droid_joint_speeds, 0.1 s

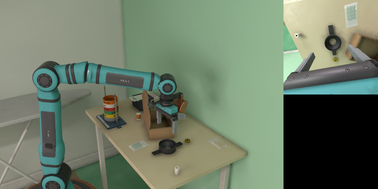R joints 38 1 100 0 80 -36, 536 -369 154, 0 1 -100, 4 100 1, 110. Camera -273 -1287 870, 54 74 -41, 80 -60 -3

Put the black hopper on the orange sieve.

[-0.08, 0.08, 0.24, -0.03, -0.32, 0.30, 0.00]
